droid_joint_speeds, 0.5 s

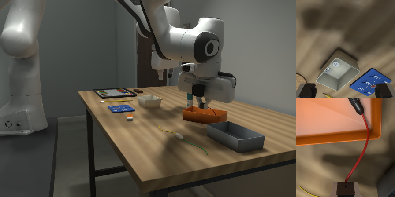R joints 27 40 6 94 3 41 1, 653 27 861, 3 14 -99, 48 -87 -11, 0. L joints 1 15 5 120 -5 48 -40, 629 306 936, -4 5 -100, -76 -65 0, 69. Camera 213 -696 1048, 31 93 -19, 95 -32 0

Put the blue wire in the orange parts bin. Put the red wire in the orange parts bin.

[0.42, 0.19, -0.35, -0.33, 0.17, 0.16, 1.64, 1.00, -0.15, -0.22, -0.06, 0.20, 0.12, -0.06, -0.29, 0.02]
